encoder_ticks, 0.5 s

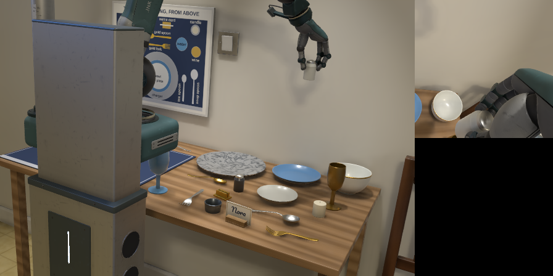R joints 39 5 107 31 0, 493 -322 420, 0 -1 -100, 77 -64 0, 27, tips 15 26 124, 21 67 125, 4 67 125. Torso joints 668. Base. Camera -804 -706 583, 84 46 -29, 50 -87 6
2496,2103,3262,2398,2050,27,15,26,124,21,67,125,4,67,125,668,0,0,2048

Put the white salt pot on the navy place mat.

2329,1972,3311,2484,2053,12,17,40,120,21,58,122,4,63,123,668,0,0,2048
